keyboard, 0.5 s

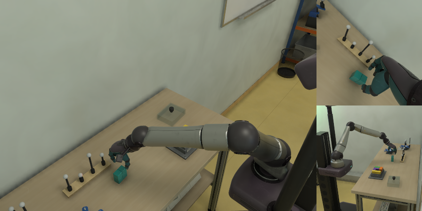R -166 911 746, 1 100 0, -84 0 54, 32, tips 15 14 124, 15 79 125, 6 43 74, -10 40 66, -21 39 60. Base. Camera 1008, 0 63 78, 100 1 0

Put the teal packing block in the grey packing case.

> a1 f2 s1 e1 x1
